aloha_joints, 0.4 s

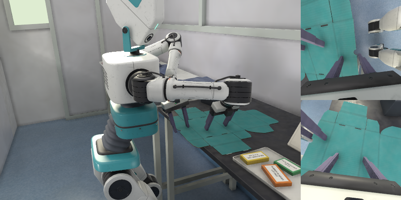R joints 91 36 -105 98 -73 52 -40, 455 -36 19, -3 47 -88, 100 8 0, 100. L joints 110 6 -118 131 -102 65 39, 290 28 9, 22 1 -97, -97 -4 -22, 60. Torso joints 299. Base. Camera -151 -1085 575, 24 92 -32, 96 -27 -5
[1.923, 0.097, -2.056, 2.284, -1.788, 1.141, 0.673, 0.47, 1.590, 0.625, -1.839, 1.716, -1.271, 0.909, -0.702, 0.78, 0.299, 0.000, 0.000, 0.000]

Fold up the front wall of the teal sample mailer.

[1.965, 0.178, -2.018, 2.288, -1.730, 1.130, 0.579, 0.39, 1.581, 0.621, -1.852, 1.722, -1.287, 0.900, -0.696, 0.78, 0.298, 0.000, 0.000, 0.000]
